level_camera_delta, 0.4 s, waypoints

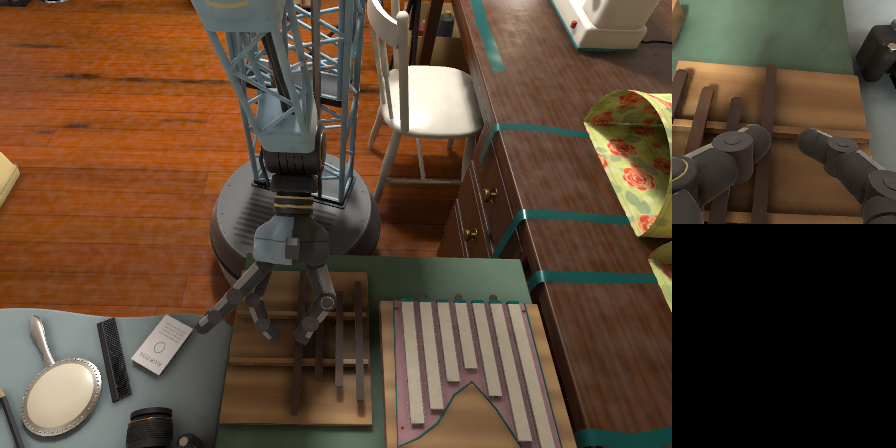R -62 636 257, -4 64 -77, -100 -5 1, 20, tips 0 -23 176, 30 122 159, 0 21 178, -30 122 159. Camera 706, 1 81 58, 100 -2 0

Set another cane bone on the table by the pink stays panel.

R498524500500501501499t500500500i500503497m500500500r500503497
